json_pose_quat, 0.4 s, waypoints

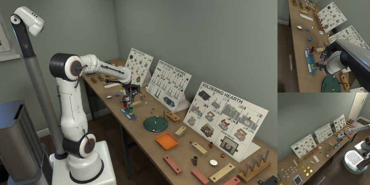R 405 410 139, 1 -1 -100, 53 85 0, 25, tips 21 43 177, 34 90 178, 9 89 178, -14 57 93, -31 55 85. Base. Camera 153 -734 827, 24 85 -48, 95 -30 -7
{"arm": {"position": [0.405, 0.410, 0.139], "rotation": [0.007, 0.274, 0.962, -0.001], "gripper": 0.025, "thumb": [0.021, 0.043, 0.177], "index": [0.034, 0.090, 0.178], "middle": [0.009, 0.089, 0.178], "ring": [-0.014, 0.057, 0.093], "little": [-0.031, 0.055, 0.085]}, "base": [0.000, 0.000, 0.000]}

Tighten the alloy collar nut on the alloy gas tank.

{"arm": {"position": [0.405, 0.410, 0.138], "rotation": [0.003, 0.118, 0.993, 0.000], "little": [-0.030, 0.055, 0.084]}}
